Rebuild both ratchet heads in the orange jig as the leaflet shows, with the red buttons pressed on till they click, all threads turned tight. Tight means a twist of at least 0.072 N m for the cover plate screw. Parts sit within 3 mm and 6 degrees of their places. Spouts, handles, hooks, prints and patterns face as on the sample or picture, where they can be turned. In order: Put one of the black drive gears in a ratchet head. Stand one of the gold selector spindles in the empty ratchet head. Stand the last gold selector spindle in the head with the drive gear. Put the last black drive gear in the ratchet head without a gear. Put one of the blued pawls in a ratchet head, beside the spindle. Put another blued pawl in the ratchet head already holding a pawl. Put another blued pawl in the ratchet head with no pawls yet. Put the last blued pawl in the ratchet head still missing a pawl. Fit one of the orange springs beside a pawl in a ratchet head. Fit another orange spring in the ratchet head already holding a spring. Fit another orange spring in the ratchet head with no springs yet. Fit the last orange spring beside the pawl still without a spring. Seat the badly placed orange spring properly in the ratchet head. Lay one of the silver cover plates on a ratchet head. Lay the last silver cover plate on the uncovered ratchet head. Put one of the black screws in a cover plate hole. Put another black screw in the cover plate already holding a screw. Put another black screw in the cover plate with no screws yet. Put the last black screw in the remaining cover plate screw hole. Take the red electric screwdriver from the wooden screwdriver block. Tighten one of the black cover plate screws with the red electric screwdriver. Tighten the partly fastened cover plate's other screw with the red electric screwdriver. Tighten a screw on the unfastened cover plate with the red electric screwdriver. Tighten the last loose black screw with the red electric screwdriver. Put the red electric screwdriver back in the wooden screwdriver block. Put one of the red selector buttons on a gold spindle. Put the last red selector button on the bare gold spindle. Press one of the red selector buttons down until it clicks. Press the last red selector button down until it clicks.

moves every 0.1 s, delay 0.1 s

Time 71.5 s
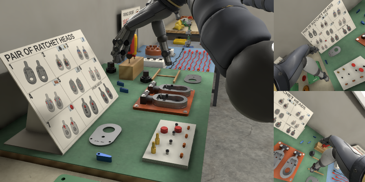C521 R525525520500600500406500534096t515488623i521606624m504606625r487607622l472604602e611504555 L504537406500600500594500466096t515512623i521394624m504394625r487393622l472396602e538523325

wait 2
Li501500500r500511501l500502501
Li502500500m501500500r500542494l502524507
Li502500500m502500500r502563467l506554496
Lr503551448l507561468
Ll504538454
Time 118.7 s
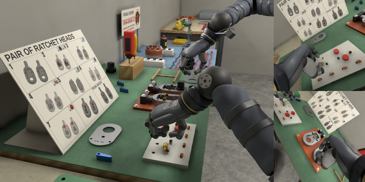C521 R552577493500600500402500479004t517533606i518561608m507543574r490540566l479539559e627515560 L518593406503598517597501475010t517471607i518436608m506457574r490460566l478461559e579578327

hold
L500500500
hold
hold
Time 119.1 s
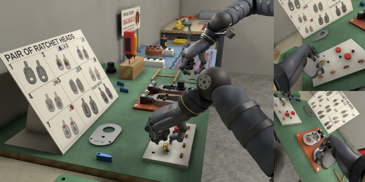C521 R552577493500600500402500479004t517533606i518561608m507543574r490540566l479539559e627515560 L518594405504598517597500476010t517471607i518436608m506457574r490460566l478461559e579578327

L500501500
L500503500
L500507500
L500510500
L500511500
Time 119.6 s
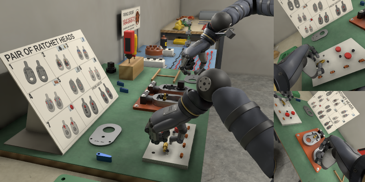C521 R552577493500600500402500479004t517533606i518561608m507543574r490540566l479539559e627515560 L518596405504598517597500476010t517471607i518436608m506457574r490460566l478461559e580578327

L500511499
L500508499
L500505500
hold
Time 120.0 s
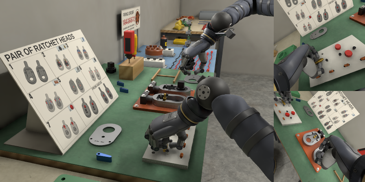C521 R552577493500600500402500479004t517533606i518561608m507543574r490540566l479539559e627515560 L518600405504598517597500476010t517471607i518436608m506457574r490460566l478461559e582579327

hold
Lt500496500i500504500
Lt500495500i500505500
hold
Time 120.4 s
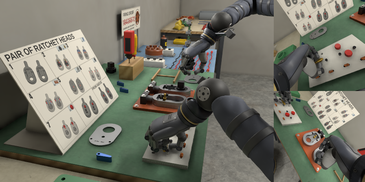C521 R552577493500600500402500479004t517533606i518561608m507543574r490540566l479539559e627515560 L518600405504598517597500476006t517468607i518438608m506457574r490460566l478461559e582579327

Lt500497500i500505500
Li500505500
Lt500502500i500501500
Lt500501498i500501498m500500499r500500498
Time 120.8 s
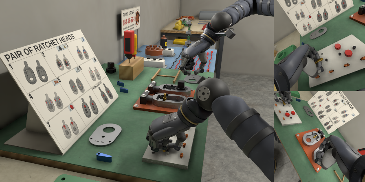C521 R552577493500600500402500479004t517533606i518561608m507543574r490540566l479539559e627515560 L518600405504598517597500476003t517467607i518442608m506457574r490460566l478461559e582579327

Lm500500497r500500497l501499498
Lt501498499i501503499
Lm500500497r500500497l501500497
L500500500499501500500i500502500m500500497l500500498
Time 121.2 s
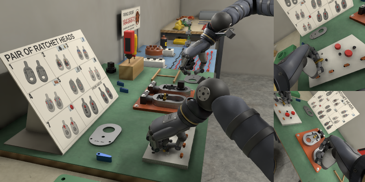C521 R552577493500600500402500479004t517533606i518561608m507543574r490540566l479539559e627515560 L518600405504598517597500476002t518467606i519443607m506457571r490460563l479460557e582579327

L499500500499502500500t500498500r500499498
L498500501500504500500i500502499
L495500503500508500500r500499499l500500499
L493500504500512500500
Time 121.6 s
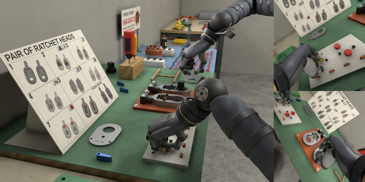C521 R552577493500600500402500479004t517533606i518561608m507543574r490540566l479539559e627515560 L517600406506599516594500467002t518466606i519443607m506457569r490459561l479460555e580578326

L493500503500514500500
L495500502500515500500
L497501502501514500500
L498500502501513500500
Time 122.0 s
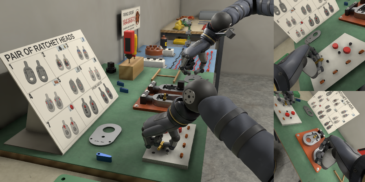C521 R552577493500600500402500479004t517533606i518561608m507543574r490540566l479539559e627515560 L515600407508599515587500450002t518466606i519443607m506457569r490459561l479460555e576573323

L498500502500513499500
L498501502500513499500
L498500501500510500500
L499500500500507500500
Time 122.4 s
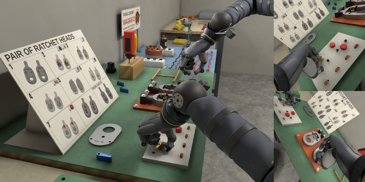C521 R552577493500600500402500479004t517533606i518561608m507543574r490540566l479539559e627515560 L514600408511599513576500435002t518466606i519443607m506457569r490459561l479460555e572570321

L500500500500506500500
L500500500500508500500
L499501500500511500500
L499501500501514500500
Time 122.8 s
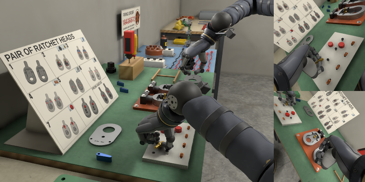C521 R552577493500600500402500479004t517533606i518561608m507543574r490540566l479539559e627515560 L515600408513599511566499425002t519466606i519443607m506457569r490459561l479460555e570568321

L498501500501516500500t498498499i501503499
L498501499500516500500
L497501498500516500500
L498502497500516500500
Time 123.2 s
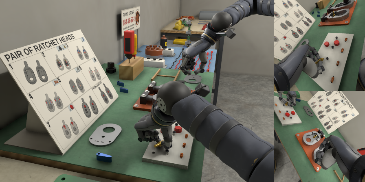C521 R552577494499600500402499479004t517533606i518561608m507543574r490540566l479539559e628515560 L515599409515599508549500413001t520466606i519443608m506457569r490459561l479460555e566566321

L499503497500513500500
L500503498501509500500
L500502499501505500500
L501502499
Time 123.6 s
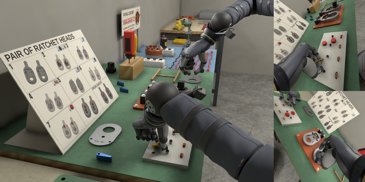C521 R552577493500600500402500479004t517533606i518561608m507543574r490540566l479539559e627515560 L514600408516599506536500407001t518466606i519443608m506457569r490459561l479460555e563565322

hold
hold
Li500503499
Lt500499500i500501500
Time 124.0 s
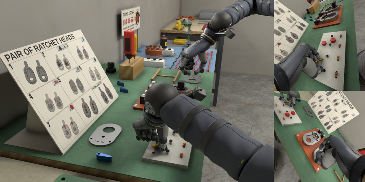C521 R552577493500600500402500479004t517533606i518561608m507543574r490540566l479539559e627515560 L514600408516599506536500407001t517466606i519443608m506457569r490459561l479460555e564565322

Lt500501500i500499500
Lt500503500i500498500
Lt500504501i500496500
Lt500506501i500495500
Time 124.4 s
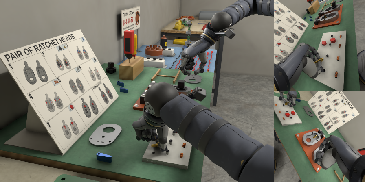C521 R552577493500600500402500479004t517533606i518561608m507543574r490540566l479539559e627515560 L514600408516599506536500407004t517467606i519441608m506457569r490459561l479460555e564565322

L500500500500500500500
Lt501504500
hold
L501500500
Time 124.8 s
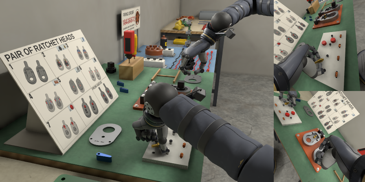C521 R552577493500600500402500479004t517533606i518561608m507543574r490540566l479539559e627515560 L514600408516599506536500407011t517472606i519437608m506457569r490459561l479460555e563565322

hold
hold
L501499500
L501495500t502501500
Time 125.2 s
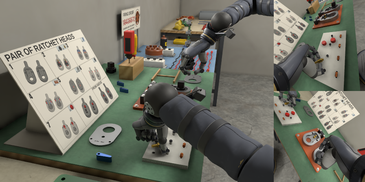C521 R552577493500600500402500479004t517533606i518561608m507543574r490540566l479539559e627515560 L514600408516598506536500407011t516472606i519437608m506457569r490459561l479460555e563565322

L501491500
L500489500t502500500
L499490500t500496500i499501499m500500506r500501505l500501505
L499494500501500497500t499498500i499502499m500500505l500501504
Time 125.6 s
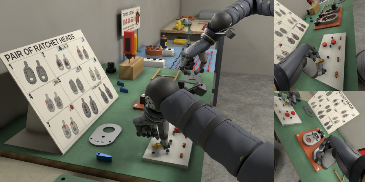C521 R552577493500600500402500479004t517533606i518561608m507543574r490540566l479539559e627515560 L514596408516599506536500407010t519472606i519437608m506457570r490459562l479461556e562564322

L498498499502500494500t499497499i500504498m500500501r500500501l500500501
L497500498504500490500t499500500i500501500m500500501r500500501l500500501
L496500498506500487500t500497499i500502499m500500499r500500499l501500500
L495500497507500485500t500499501i499498501m500500502r500500502l501500502
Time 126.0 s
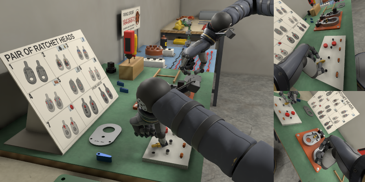C521 R552577493500600500402500479004t517533606i518561608m507543574r490540566l479539559e627515560 L514595407529595511536500407007t517470606i518439607m506457573r490460565l478461559e561564323

L495500497508500484500
L495499498508500484500l500500501
L495500498507501484500
L495500498507501484500
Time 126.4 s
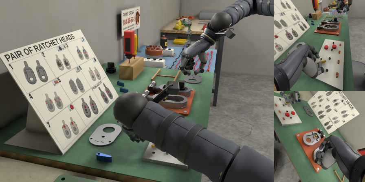C521 R552577493500600500402500479004t517533606i518561608m507543574r490540566l479539559e627515560 L512594407551583522536502407007t518469607i518438608m506457574r490460566l479461560e558566328

L496501498506500485500
L497501498505500489500
L499501499503500493500
hold
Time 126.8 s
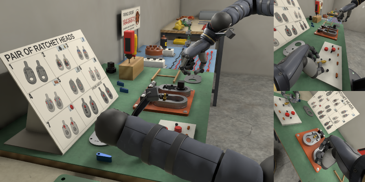C521 R552577493500600500402500479004t517533606i518561608m507543574r490540566l479539559e627515560 L512594406564571527536503407007t518469607i518437608m506457574r490460566l479461560e556568332

L500499500500500499500
hold
L500500500
L500501500500501500500
L500503501500504500500
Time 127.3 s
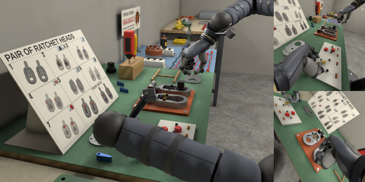C521 R552577493500600500402500479004t517533606i518561608m507543574r490540566l479539559e627515560 L512594406565571527536503407007t518469607i518437608m506457574r490460566l479461560e556568333

L500505502500507500500
L500506502500507500500
L500506502500505500500
L501507501500503500500
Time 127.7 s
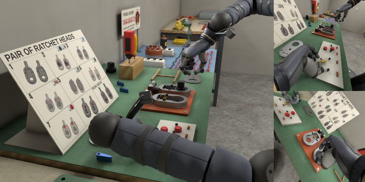C521 R552577493500600500402500479004t517533606i518561608m507543574r490540566l479539559e627515560 L512597407568571521527503404007t518469607i518437608m506457574r490460566l479461560e553568336

L500508500
L500507499
L500505499
hold
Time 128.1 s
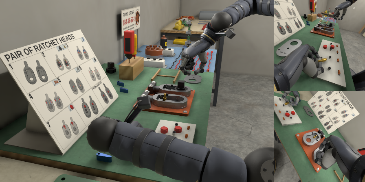C521 R552577493500600500402500479004t517533606i518561608m507543574r490540566l479539559e627515560 L512599407568571521526503403007t518469607i518437608m506457574r490460566l479461560e553568337

hold
Lt500496500i501504500
L500500500t500495500i501505500
Li501505500
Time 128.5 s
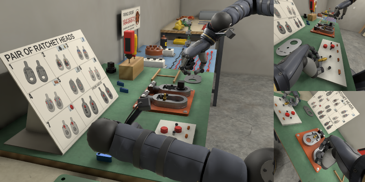C521 R552577493500600500402500479004t517533606i518561608m507543574r490540566l479539559e627515560 L512600407568571521526503403002t518466607i518440608m506457574r490460566l479461560e553568337

Li500505500
Lt500499500i500505500
Lt500499500i500503500
Lt500501499i500501499
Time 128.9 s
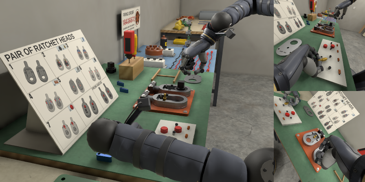C521 R552577493500600500402500479004t517533606i518561608m507543574r490540566l479539559e627515560 L512600407568571521526503403000t518464607i519445609m506457574r490460566l479461560e553568337

Lt500499498i500502498m500500497r500500497l500500498
Ll501500497
Lt501496498i501504498m500500497
Lt500497499m500500497r500500497l501499497
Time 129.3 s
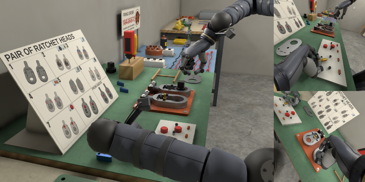C521 R552577493500600500402500479004t517533606i518561608m507543574r490540566l479539559e627515560 L512600407568571521526503403000t518464606i519445607m507457571r491460563l479461557e553568337

Lm500500497
Lt500497499m500500497r499500497l500500498
L500498500m500500497r499500497l500500498
L500497500m500500497
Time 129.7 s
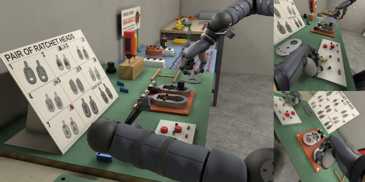C521 R552577493500600500402500479004t517533606i518561608m507543574r490540566l479539559e627515560 L512600407568571521526503403000t517464606i519446607m507457567r490460560l479461554e553568337

L500496500m500499498r500499498l500499498
L500496500
L500495500
L500493500
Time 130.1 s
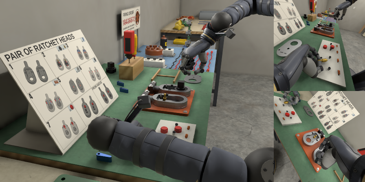C521 R552577493500600500402500479004t517533606i518561608m507543574r490540566l479539559e627515560 L512598407568571521526503403000t517464606i519446607m507456565r490459558l479460553e553568337

L500490500m500500499r500499499l500499500
L500487500
L500489500
L500492500
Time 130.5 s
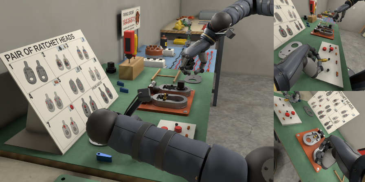C521 R552577493500600500402500479004t517533606i518561608m507543574r490540566l479539559e627515560 L512593407568571520526503403000t517464606i519446607m507456565r490458557l478459553e552567336

hold
L500498500
hold
hold
R498499502499500501500 L501499502500500501500
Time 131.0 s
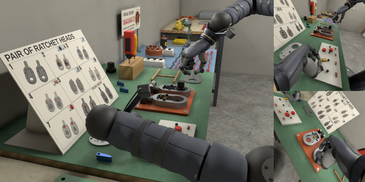C521 R552577493500600500402500479004t517533606i518561608m507543574r490540566l479539559e627515560 L511592407568571521526503403000t517464606i519446607m507456564r490458557l478459553e552567336

R494499504499499503500 L502498506501501502500
R484499509498498507500 L504496514501502506500
R475499514496497511500 L505493522501503509500
R468499519494497514500 L507491528502504512500
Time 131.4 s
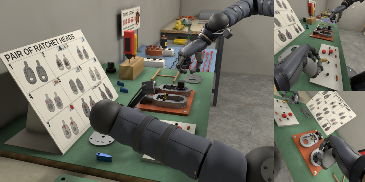C521 R545576497490599497403490476004t517533606i518561608m507543574r490540566l479539559e630517560 L513591412562576520523506403000t517464606i519446607m507456564r490458557l478459553e552567337

R464499521494496516500e507505501 L508490531503504513500
R464500521494496517500e503506500 L508490532503504513500
R465500520494496517500e501508500 L507490532502504513500
R469500519494496517500 L507490531502504513500
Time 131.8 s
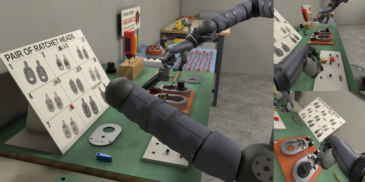C521 R527576506465592485412462472004t517533606i518561608m507544574r490540566l479539559e631519560 L516586427546587519513514402000t517464606i519446607m507456564r490458557l478459553e550569342

R472500518493496518500 L508490532503504513500
R477501517493496517500 L509493532503504513500
R480501516494496517500 L508494531502505514500
R484501514494496517500 L508497531502505514500
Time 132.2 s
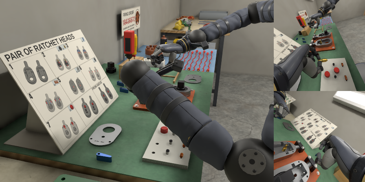C521 R516576513444579474426439472004t517533606i518561608m507544574r490540566l479539559e631528559 L518584441529594519503519402000t517464606i519446607m507456564r490458557l478459553e548570349

R487503513494496517500 L508499531503504513500
R490502513494496517500 L508499531503504513500
R492502512494496517500 L508499531503504513500
R492502511494497516500 L508500531503504513500
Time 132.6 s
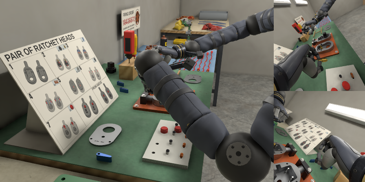C521 R511576518429561464445420474004t517533606i518561608m507544574r490540566l479539559e631540556 L521584455511597522493523403000t517464606i519446607m507456564r490458557l478459553e547572356

R493502509495497514500 L509500531502504514500
R495501506496498509500 L508499531502504514500t501497499
R497500503498499505500 L508499530503505513500
L508500530503505513500
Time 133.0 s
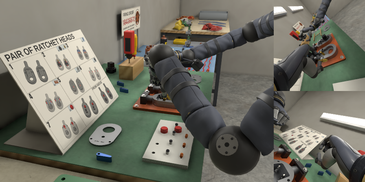C521 R509576520424550460455414477004t517533606i518561608m507544574r490540566l479539559e628546553 L524584467496597524483523404000t518464606i519446607m507456564r490458557l478459553e547573365

L508501531502504513500
L508500531502504514500
L508500531503504514500
L508501530503504513500
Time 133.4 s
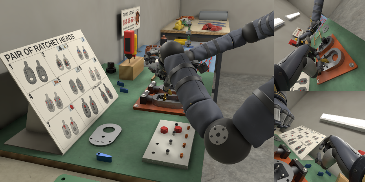C521 R509576520423550460456413477004t517533606i518561608m507544574r490540566l479539559e628546553 L526584480478593528472522406000t518464606i519446607m507456564r490458557l478459553e547573374

L508501530503505513500
L508500530503505513500
L508500531502504513500
L509500531502504514500
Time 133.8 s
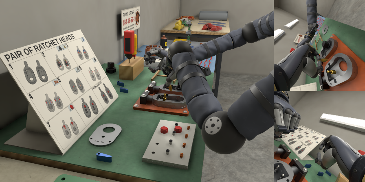C521 R509576520423550460456413477004t517533606i518561608m507544574r490540566l479539559e628546553 L529584496460585534461518410000t518464606i519446607m507456564r490458557l478459553e548573383

L508501530503504514500
L507501528503504512500
L506501524502504510500
L504503516501503508500
